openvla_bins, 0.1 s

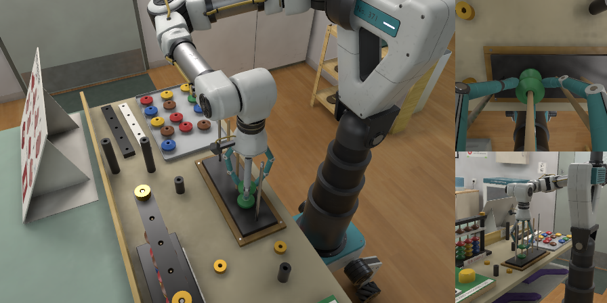R 49 88 856, 0 70 71, 9 -71 70, 40, tips 0 -28 199, 22 12 199, -23 13 199. Base. Camera 765, 0 -70 -71

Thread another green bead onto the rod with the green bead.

128 128 128 128 128 128 37 128 128 128 128 128 128 128 128 128 128 128 128
